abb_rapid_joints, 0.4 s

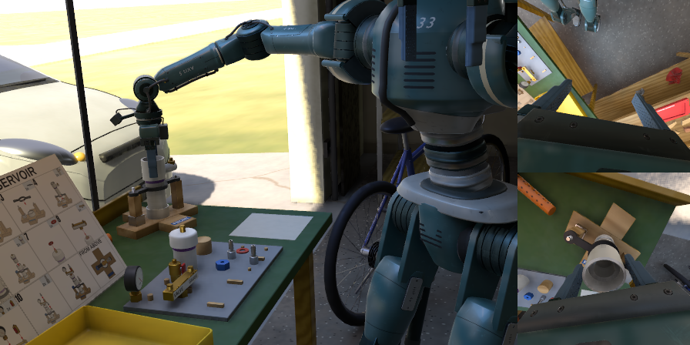R joints 96 78 -120 63 -78 70 5, 399 -630 151, 0 0 -100, -37 -93 0, 73. L joints 144 68 -103 118 -53 112 -124, 300 292 483, 0 0 -100, 0 100 0, 110. Torso joints 463. Base. Camera 932 961 579, -45 -85 -26, -88 48 -6
T_ROB_R: MoveAbsJ [96.3,77.8,-119.5,63.1,-77.6,69.7,4.6], vmax, fine, tool0;
T_ROB_R: g_MoveTo 73.4;
T_ROB_L: MoveAbsJ [144.1,67.7,-103.0,118.3,-53.2,112.4,-124.2], vmax, fine, tool0;
T_ROB_L: g_MoveTo 110.0;
Set_torso [463.2];
Set_base [0.0,0.0,0.0];

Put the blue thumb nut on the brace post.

T_ROB_R: MoveAbsJ [98.5,78.8,-118.6,64.4,-79.4,72.3,5.4], vmax, fine, tool0;
T_ROB_L: MoveAbsJ [144.1,67.8,-103.0,118.3,-53.2,112.4,-124.2], vmax, fine, tool0;
Set_base [0.1,-0.2,0.0];
